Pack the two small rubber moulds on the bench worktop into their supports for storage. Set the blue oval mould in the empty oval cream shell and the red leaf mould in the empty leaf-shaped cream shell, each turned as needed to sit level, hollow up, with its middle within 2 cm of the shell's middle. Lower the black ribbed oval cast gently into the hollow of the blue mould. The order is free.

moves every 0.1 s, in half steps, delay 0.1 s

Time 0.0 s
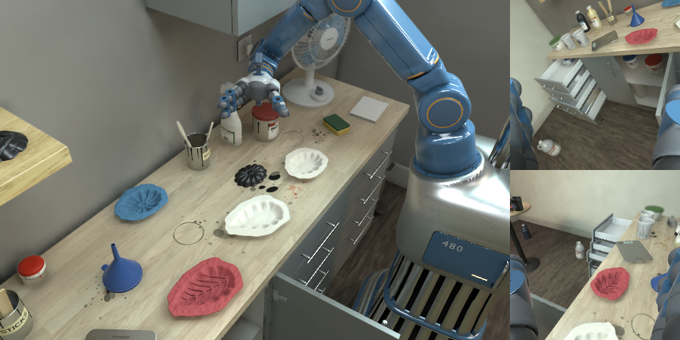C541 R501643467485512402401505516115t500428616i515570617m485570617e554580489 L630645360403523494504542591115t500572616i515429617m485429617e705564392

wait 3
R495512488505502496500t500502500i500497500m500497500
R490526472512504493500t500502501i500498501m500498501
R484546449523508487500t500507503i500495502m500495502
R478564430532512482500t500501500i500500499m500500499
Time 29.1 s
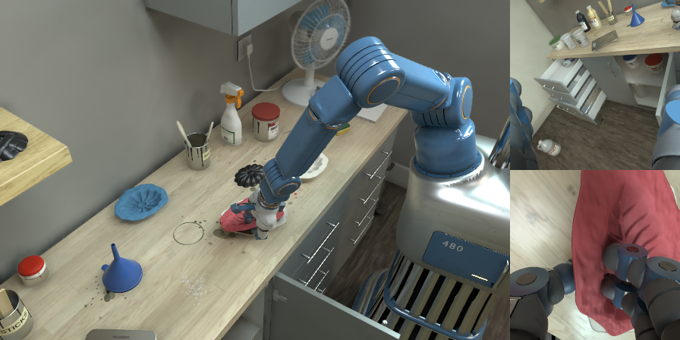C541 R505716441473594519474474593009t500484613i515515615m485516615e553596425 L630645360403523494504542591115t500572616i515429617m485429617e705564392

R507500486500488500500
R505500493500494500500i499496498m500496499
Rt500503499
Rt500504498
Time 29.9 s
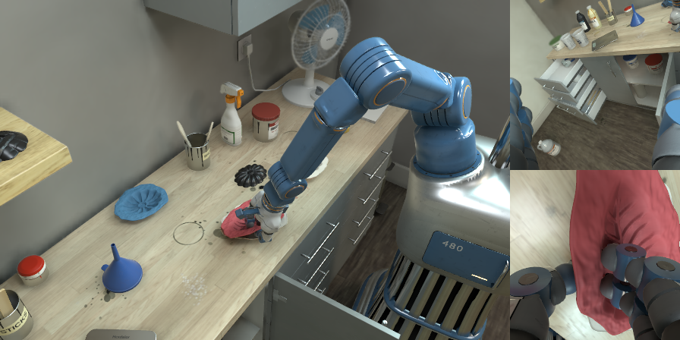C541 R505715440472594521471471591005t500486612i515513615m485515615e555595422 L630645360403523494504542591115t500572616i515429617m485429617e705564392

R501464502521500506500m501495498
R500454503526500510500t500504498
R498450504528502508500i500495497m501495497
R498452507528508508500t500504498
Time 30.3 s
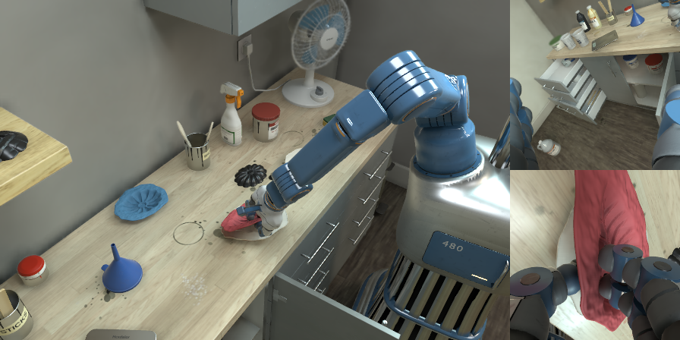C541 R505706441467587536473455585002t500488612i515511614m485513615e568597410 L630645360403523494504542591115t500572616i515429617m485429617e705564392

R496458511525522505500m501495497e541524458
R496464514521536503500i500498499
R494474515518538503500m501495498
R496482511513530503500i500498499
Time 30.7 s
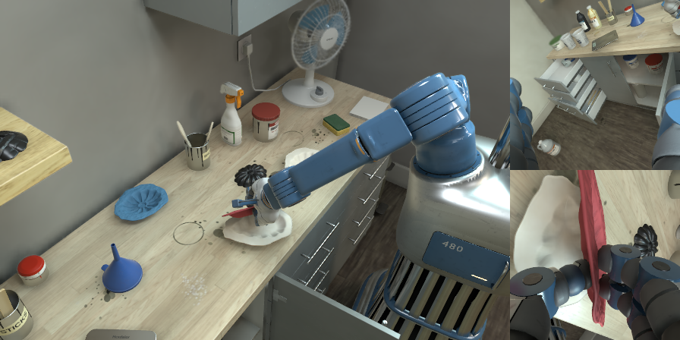C541 R504698443475579556493441580000t500490611i515510614m485512614e573603402 L630645360403523494504542591115t500572616i515429617m485429617e705564392

R498490507507516502500
R500496503t500502499i500497498
hold
R500500500500500500500
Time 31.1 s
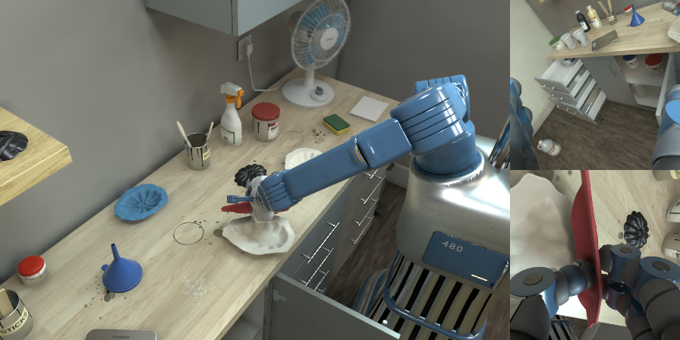C541 R504697444478577560499438579000t500490611i515510614m485511614e573605401 L630645360403523494504542591115t500572616i515429617m485429617e705564392

hold
R501498502
R501488502
R501478502500502500500
R503472500499510498500
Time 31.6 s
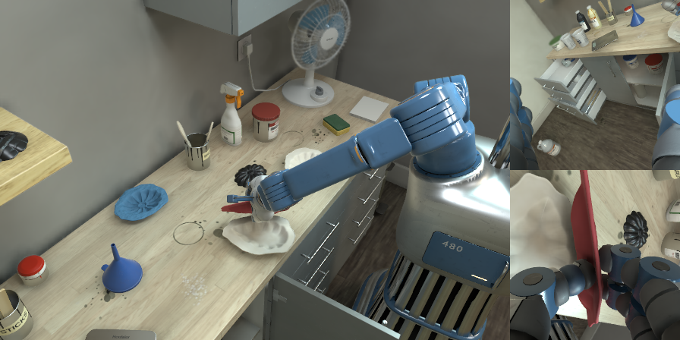C541 R504696444479577560499438579000t500490611i515510614m485511614e574603402 L630645360403523494504542591115t500572616i515429617m485429617e705564392

R503472500497520500500
R506486501494536499500
R510502502494554499500
R510508502499562498500i500497499
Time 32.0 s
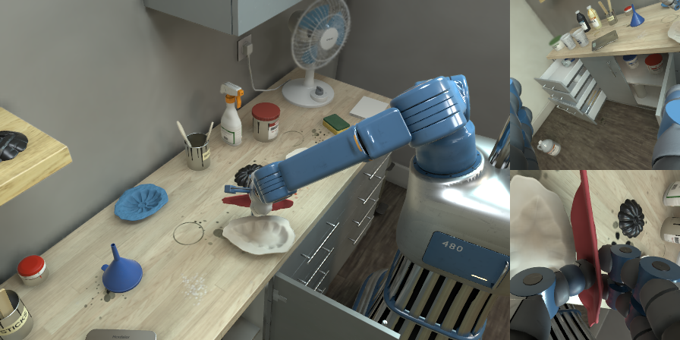C541 R505692444492579561516441579000t500490611i515510614m485511614e570603404 L630645360403523494504542591115t500572616i515429617m485429617e705564392

R511510501503562497500
R511508501504550499500
R507506502504534499500t500503499m501496498
R504502502503518500500i500497498
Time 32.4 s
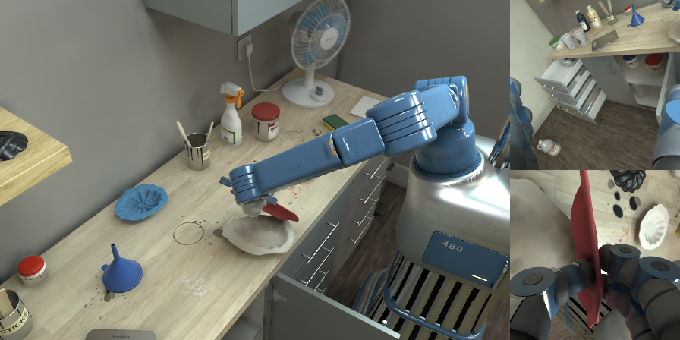C541 R507694444517578561546439565000t500489611i515509614m485511614e562611406 L630645360403523494504542591115t500572616i515429617m485429617e705564392

hold
Ri500496498
hold
R500500500
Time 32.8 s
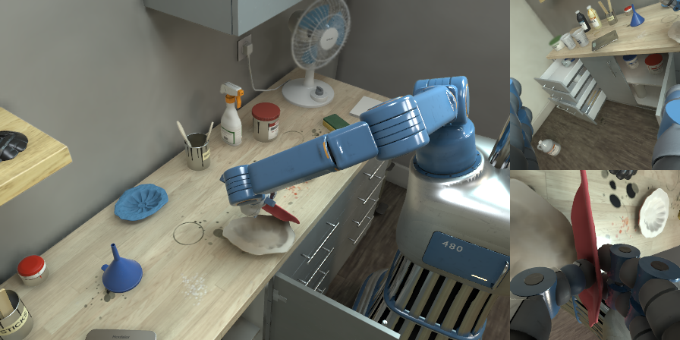C541 R507694444520577560549439562000t500490612i515509614m485511615e562612406 L630645360403523494504542591115t500572616i515429617m485429617e705564392

R497506500m501495498
R493514498502500499500
R490520490503500497500t500504498
R486524483505500496500m502495497
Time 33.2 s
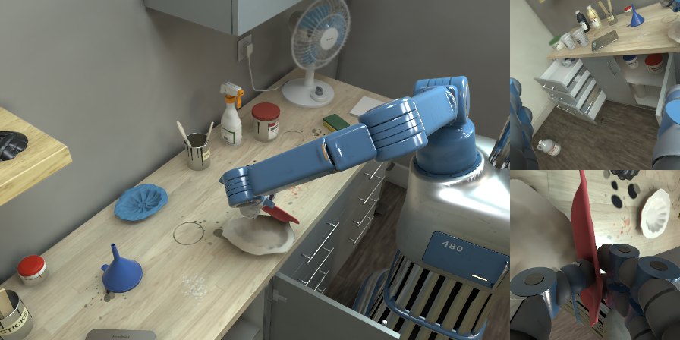C541 R506696444521576561548438561000t500490612i515509614m485510615e560615406 L630645360403523494504542591115t500572616i515429617m485429617e705564392

R482526478505500496500
R482528476505500496500i500496498
R484530477505500496500
R486530480
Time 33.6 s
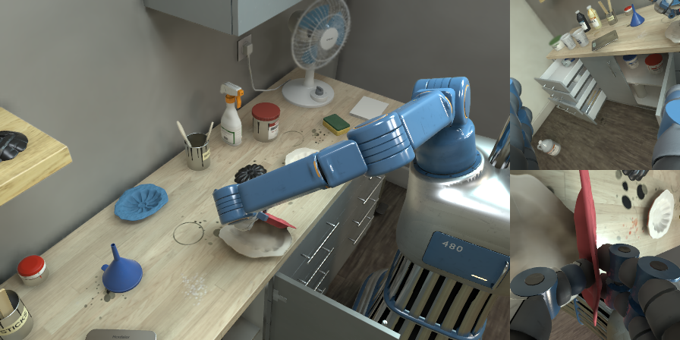C541 R503702439523573564546434559000t500490612i515509614m485510615e556625406 L630645360403523494504542591115t500572616i515429617m485429617e705564392

R489526486
R494520489500500500500
R498512494
R499504498i499496497
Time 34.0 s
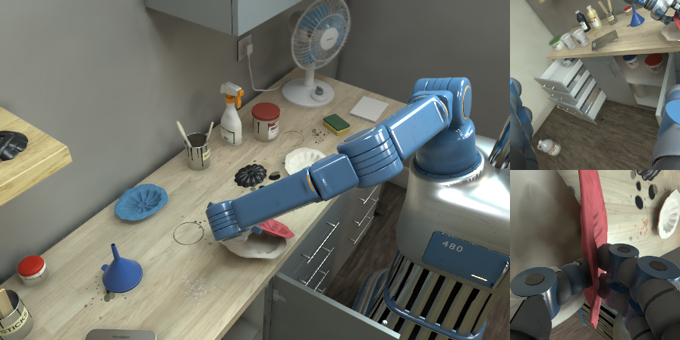C541 R500708436524572565546433558000t500490612i516509615m485510615e554630407 L630645360403523494504542591115t500572616i515429617m485429617e705564392

Rt500505497
hold
hold
hold
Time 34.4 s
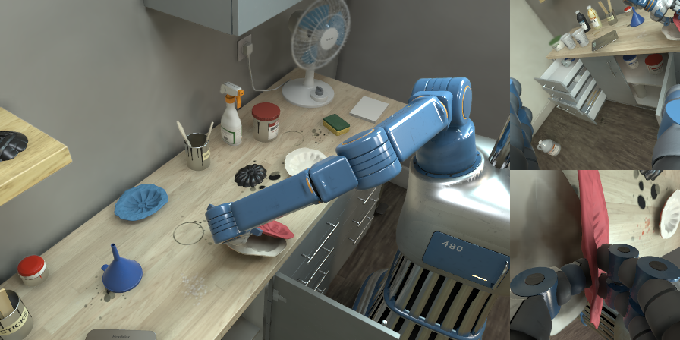C541 R500708436524573564546433558000t500490612i515509614m485510615e554630407 L630645360403523494504542591115t500572616i515429617m485429617e705564392

R506488508
R511476517
R516466523
R519462526
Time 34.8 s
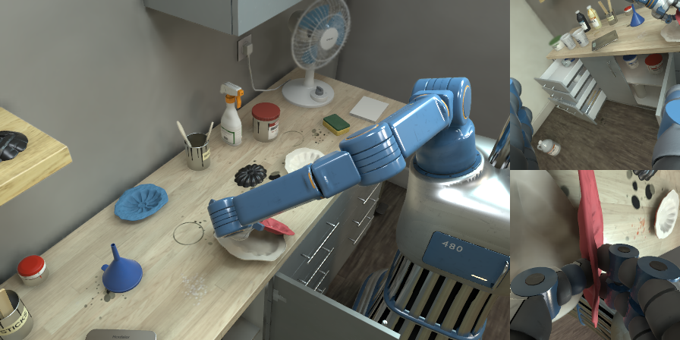C541 R502703439524573564546433558000t500490612i515509614m485510615e556625406 L630645360403523494504542591115t500572616i515429617m485429617e705564392

R516458523
R511454517t500504498
R502454506500502500500
R496460495500506500500i499496498
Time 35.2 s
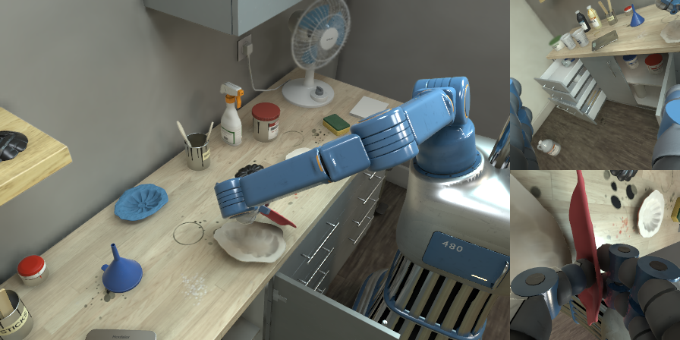C541 R505694442524573564546433558000t500490612i515509614m485510615e559616406 L630645360403523494504542591115t500572616i515429617m485429617e705564392

R486478480500512500500m502494497
R480494470502516499500m502494496
R479502471502516499500t500505497i499495497
R484502477500514500500
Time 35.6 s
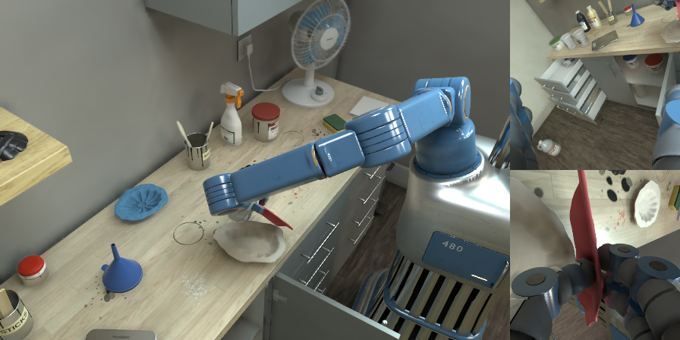C541 R501691437531573562552433553000t500490612i515509615m485510615e555620409 L630645360403523494504542591115t500572616i515429617m485429617e705564392

R493500488
R497500497
hold
hold
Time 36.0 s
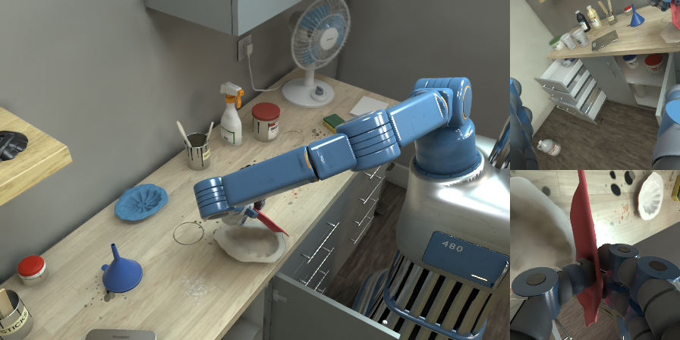C541 R500692435533573561554433551000t500490612i515509615m485510615e553622410 L630645360403523494504542591115t500572616i515429617m485429617e705564392

R501512502
R501524502
R500530500
R497532497
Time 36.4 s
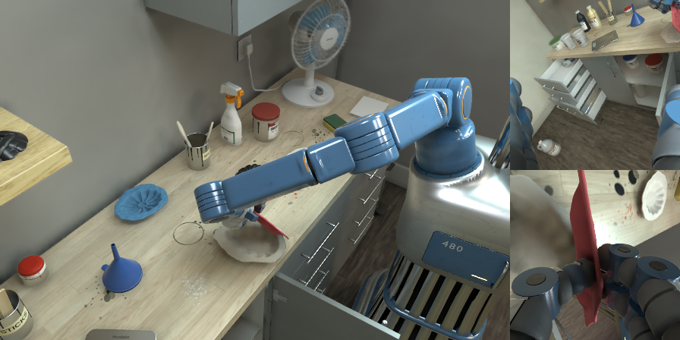C541 R500697435533573560554433551000t500490612i515509615m485510615e552625410 L630645360403523494504542591115t500572616i515429617m485429617e705564392

R492534491
R484530484
R482530481
R482530481
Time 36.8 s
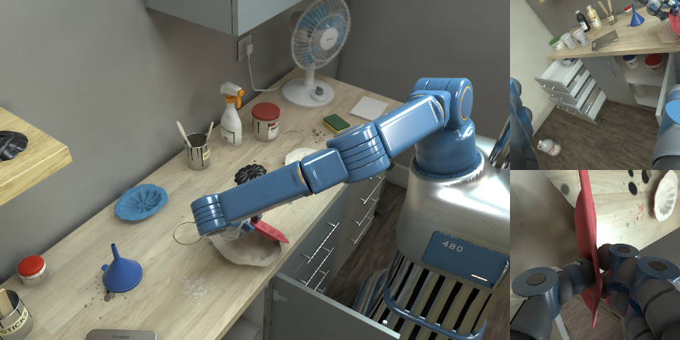C541 R497704431533572561553433551000t500490612i515509615m485510615e549633412 L630645360403523494504542591115t500572616i515429617m485429617e705564392

R486528486
R490522490
R495512497
hold
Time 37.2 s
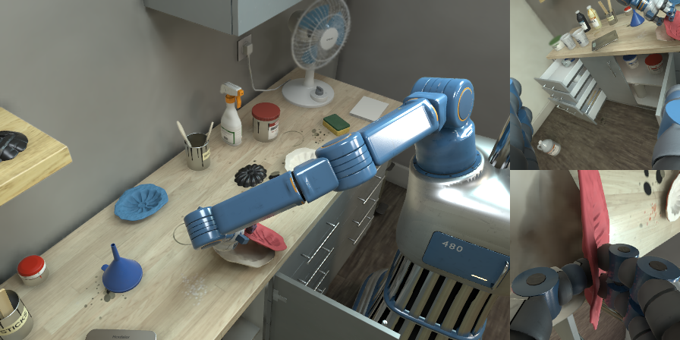C541 R495708430533572561553433551000t500490612i515509615m485510615e546639415 L630645360403523494504542591115t500572616i515429617m485429617e705564392

R500500500
hold
hold
R496508495495500504500
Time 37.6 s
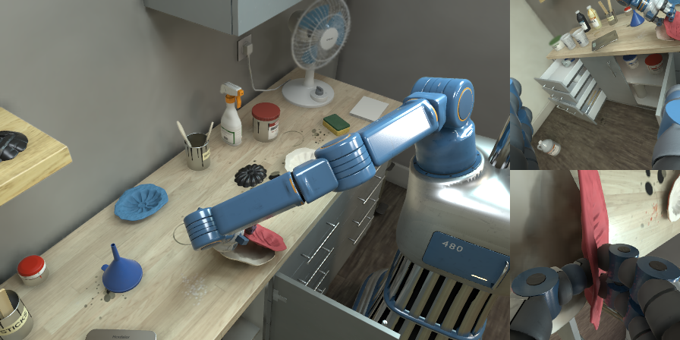C541 R495708430533573561553433551000t500490612i515509615m485510615e546639415 L630645360403523494504542591115t500572616i515429617m485429617e705564392

R494518492494500508500
R492524491490500510500
R491528489487500513500
R491524492487500513500
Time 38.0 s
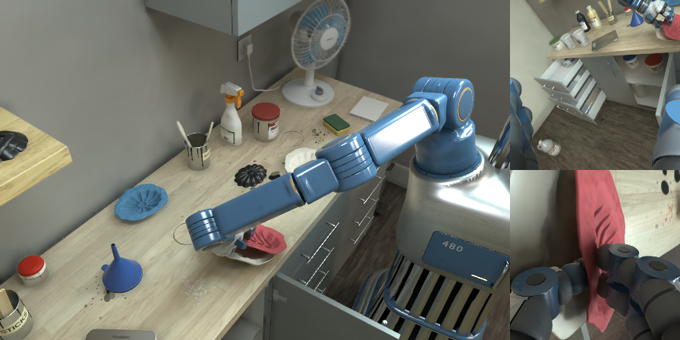C541 R493713428527579555558441556000t500490613i515509615m485511615e547639414 L630645360403523494504542591115t500572616i515429617m485429617e705564392

R493518495489500512500
R497510497
R499504498497500503500
hold
